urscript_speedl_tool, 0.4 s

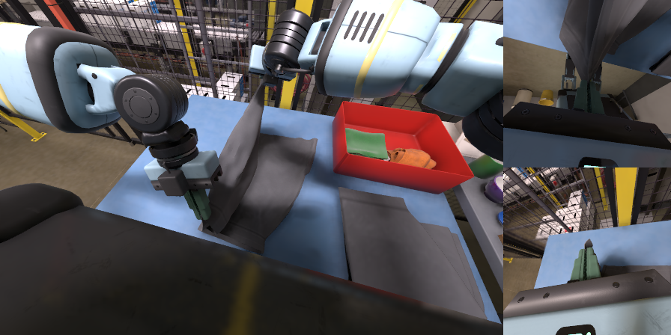R 38 243 509, -14 61 78, 98 20 1, 2. L -97 322 122, 17 89 -42, 97 -23 -9, 3. Base. Head 14 54. Camera 503, 0 81 58, 100 0 0

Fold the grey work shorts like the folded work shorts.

speedl(in_tool([0.000, 0.000, 0.000, 0.00, 0.00, 0.00]), a=5) # right
rq_move(253) # right
speedl(in_tool([0.000, 0.000, 0.000, 0.00, 0.00, 0.00]), a=5) # left
rq_move(244) # left
set_base([0.000, 0.000, 0.000])
set_head([0.00, 0.00])
